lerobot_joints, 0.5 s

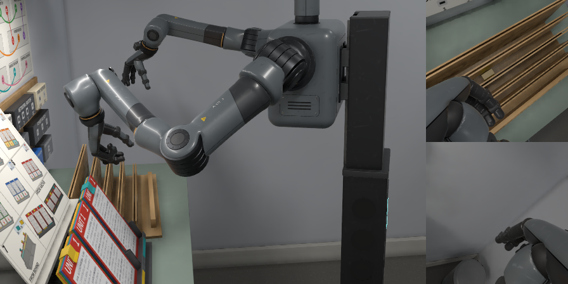R joints 58 61 -34 62 -127 71 -148, 721 -396 287, 0 0 -100, 90 -43 0, 96, tips 17 -13 122, 29 106 123, 6 107 125, -18 107 121. L joints 35 43 -22 100 80 -101 70, 527 143 216, -62 -57 -54, -64 -5 77, 29, tips 16 -24 124, 26 -70 125, 6 -70 125, -13 -40 66. Torso joints 697. Base. Camera -182 1571 689, 29 -92 -28, -96 -29 -4
{"right_j1.pos": 57.6, "right_j2.pos": 61.4, "right_j3.pos": -34.4, "right_j4.pos": 61.7, "right_j5.pos": -127.4, "right_j6.pos": 71.2, "right_j7.pos": -148.1, "right_grip.pos": 100, "right_thumb_x.pos": 16.9, "right_thumb_y.pos": -12.7, "right_thumb_z.pos": 121.9, "right_index_x.pos": 29.1, "right_index_y.pos": 106.0, "right_index_z.pos": 123.5, "right_middle_x.pos": 5.6, "right_middle_y.pos": 107.0, "right_middle_z.pos": 124.6, "right_ring_x.pos": -18.0, "right_ring_y.pos": 106.8, "right_ring_z.pos": 121.1, "left_j1.pos": 34.9, "left_j2.pos": 42.5, "left_j3.pos": -21.5, "left_j4.pos": 100.4, "left_j5.pos": 80.4, "left_j6.pos": -101.5, "left_j7.pos": 69.8, "left_grip.pos": 31, "left_thumb_x.pos": 16.4, "left_thumb_y.pos": -24.0, "left_thumb_z.pos": 123.6, "left_index_x.pos": 25.6, "left_index_y.pos": -70.1, "left_index_z.pos": 124.7, "left_middle_x.pos": 5.6, "left_middle_y.pos": -69.9, "left_middle_z.pos": 125.0, "left_ring_x.pos": -13.1, "left_ring_y.pos": -40.0, "left_ring_z.pos": 66.4, "t1.pos": 696.7, "forward.pos": 0.0, "left.pos": 0.0, "turn_left.pos": 0.0}

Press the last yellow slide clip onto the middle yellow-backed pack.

{"right_j1.pos": 57.0, "right_j2.pos": 62.3, "right_j3.pos": -34.2, "right_j4.pos": 62.1, "right_j5.pos": -127.0, "right_j6.pos": 71.2, "right_j7.pos": -148.1, "right_grip.pos": 100, "right_thumb_x.pos": 16.8, "right_thumb_y.pos": -12.7, "right_thumb_z.pos": 121.9, "right_index_x.pos": 29.1, "right_index_y.pos": 105.9, "right_index_z.pos": 123.5, "right_middle_x.pos": 5.6, "right_middle_y.pos": 107.0, "right_middle_z.pos": 124.6, "right_ring_x.pos": -18.0, "right_ring_y.pos": 106.8, "right_ring_z.pos": 121.1, "left_j1.pos": 33.5, "left_j2.pos": 43.6, "left_j3.pos": -20.4, "left_j4.pos": 101.4, "left_j5.pos": 80.7, "left_j6.pos": -101.4, "left_j7.pos": 70.1, "left_grip.pos": 31, "left_thumb_x.pos": 16.5, "left_thumb_y.pos": -24.1, "left_thumb_z.pos": 123.6, "left_index_x.pos": 25.8, "left_index_y.pos": -70.4, "left_index_z.pos": 124.7, "left_middle_x.pos": 5.6, "left_middle_y.pos": -69.8, "left_middle_z.pos": 125.0, "left_ring_x.pos": -13.3, "left_ring_y.pos": -39.8, "left_ring_z.pos": 66.1, "t1.pos": 696.7, "forward.pos": 0.1, "left.pos": 0.0, "turn_left.pos": -1.6}
